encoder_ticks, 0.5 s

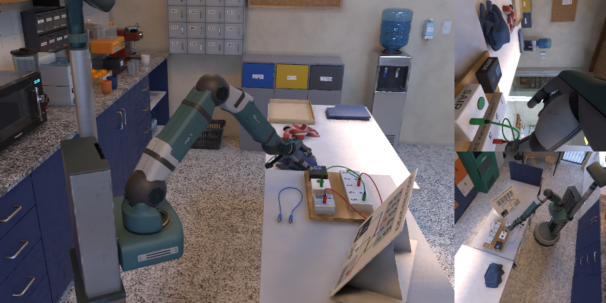R joints -17 38 99 -26 -49, 745 193 171, 71 -26 -66, 54 80 27, 40, tips 15 7 125, 15 81 126, 6 43 74. Torso joints 656. Base. Camera -195 -1120 855, 38 84 -38, 91 -40 1
1855,2480,3177,1754,1487,40,15,7,125,15,81,126,6,43,74,656,0,0,2048

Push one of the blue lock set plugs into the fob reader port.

1873,2397,3248,1836,1719,20,15,22,125,16,69,126,6,43,75,656,0,0,2048
